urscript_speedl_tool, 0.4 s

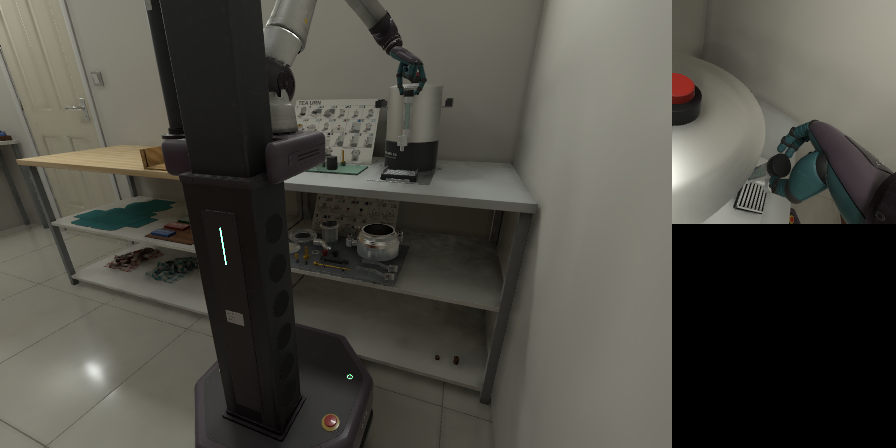R 248 -24 1147, -1 100 0, 86 1 -51, 35, tips 15 22 125, 24 72 125, 6 71 125, -9 41 57, -22 40 52. Base. Camera 1044, -1 37 93, 100 2 0

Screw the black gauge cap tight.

speedl(in_tool([-0.001, -0.001, 0.001, -0.02, 0.00, -1.55]), a=5)
rq_move(175)
set_thumb([0.000, 0.005, -0.002])
set_index([0.000, -0.002, 0.000])
set_middle([0.000, -0.002, 0.000])
set_ring([0.000, -0.001, 0.023])
set_little([0.001, -0.004, 0.019])
set_base([0.000, 0.000, 0.000])
